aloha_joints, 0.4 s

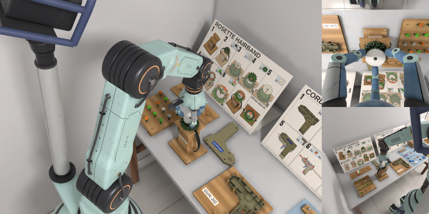R joints -17 7 116 -4 49 -41, 370 116 1005, -1 -1 -100, 50 87 -1, 52, tips 0 -34 147, 30 17 146, -29 17 146. Torso joints 261. Base. Camera -145 -451 1959, 36 53 -76, 83 -56 0
[-0.303, 0.119, 2.030, -0.063, 0.859, -0.707, 0.37, 0.000, -0.034, 0.147, 0.030, 0.017, 0.146, -0.029, 0.017, 0.146, 0.261, 0.000, 0.000, 0.000]

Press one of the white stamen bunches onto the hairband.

[-0.304, 0.096, 2.010, -0.061, 0.902, -0.709, 0.42, 0.000, -0.038, 0.147, 0.033, 0.019, 0.146, -0.033, 0.019, 0.146, 0.261, 0.000, 0.000, 0.000]
